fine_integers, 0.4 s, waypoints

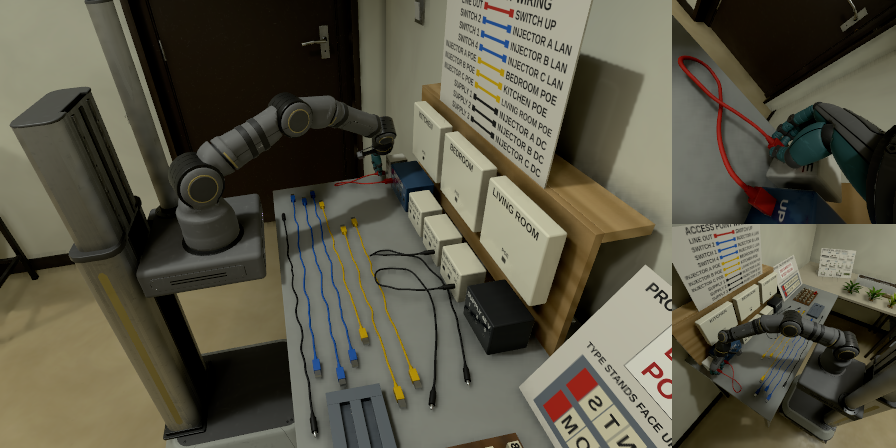R 564 322 792, 12 0 -99, 4 100 0, 8, tips 13 29 104, 21 50 106, 6 50 105. Base. Camera 257 -866 1455, 10 81 -58, 98 -17 -7
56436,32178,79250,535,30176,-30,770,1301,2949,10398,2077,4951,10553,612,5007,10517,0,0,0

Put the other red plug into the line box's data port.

56808,32040,79233,537,30178,-40,0,1890,6800,7854,1546,2690,9366,346,2904,9305,-1,-2,0
